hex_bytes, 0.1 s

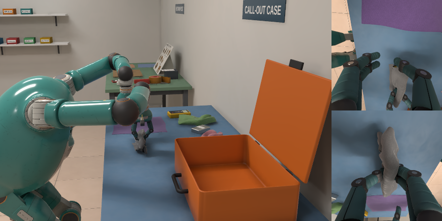R -110 559 1544, -3 97 22, -99 0 -14, 0, tips 0 -8 145, 12 7 146, -12 10 148. L -188 529 1690, 1 100 0, 99 -1 15, 30, tips 0 24 145, 12 -23 147, -12 -23 147. Base. Camera 1419, 0 27 96, 100 1 0

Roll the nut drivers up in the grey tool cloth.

80382580D801810801FFF800800800800800800800800800800800800800800800C37800800800800800800800800800800800800
